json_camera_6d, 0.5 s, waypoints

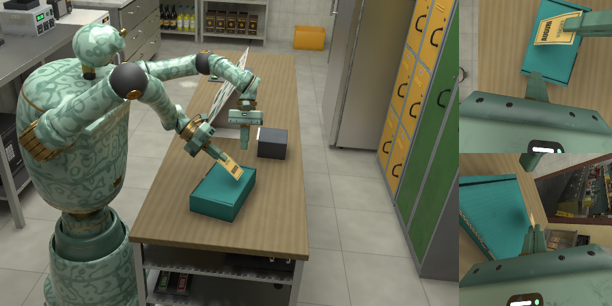R -22 19 1336, 77 64 3, 52 -61 -60, 0. L 50 -23 1413, -6 100 6, -96 -7 28, 0. Base. Camera 858, 4 -85 -52
{"right": {"position": [-0.022, 0.019, 1.336], "rotation": [0.365, -0.478, 0.799, 0.520, -0.607, -0.601], "gripper": 0.000}, "left": {"position": [0.050, -0.023, 1.413], "rotation": [-0.283, 0.043, -0.958, -0.957, -0.071, 0.280], "gripper": 0.000}, "base": [0.000, 0.000, 0.000]}

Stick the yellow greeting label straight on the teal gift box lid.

{"right": {"position": [-0.038, 0.024, 1.337], "rotation": [0.382, -0.476, 0.792, 0.492, -0.621, -0.610], "gripper": 0.000}, "left": {"position": [0.076, -0.003, 1.390], "rotation": [-0.290, -0.013, -0.957, -0.956, -0.037, 0.291], "gripper": 0.000}, "base": [0.000, 0.000, 0.000]}
